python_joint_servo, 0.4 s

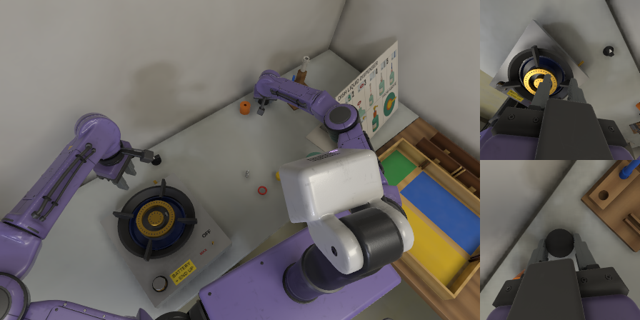R joints 91 31 59 46 -76 -60 73, 729 -396 21, 39 -26 -88, -55 -83 1, 49. L joints 131 46 58 101 -32 -102 123, 499 218 232, 0 0 -100, 71 -70 0, 35. Torso joints 730. Base. Camera 48 157 950, 43 -29 -86, -49 -87 5
right.servo_j([1.581, 0.535, 1.034, 0.796, -1.330, -1.047, 1.273])
right.gripper.move(0.049)
left.servo_j([2.287, 0.809, 1.007, 1.763, -0.552, -1.783, 2.141])
left.gripper.move(0.035)
torso.move(0.730)
base.move(0.000, 0.000, 0.000)

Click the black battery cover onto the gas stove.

right.servo_j([1.649, 0.578, 1.033, 0.887, -1.332, -1.097, 1.308])
right.gripper.move(0.039)
left.servo_j([2.290, 0.811, 1.007, 1.765, -0.552, -1.783, 2.142])
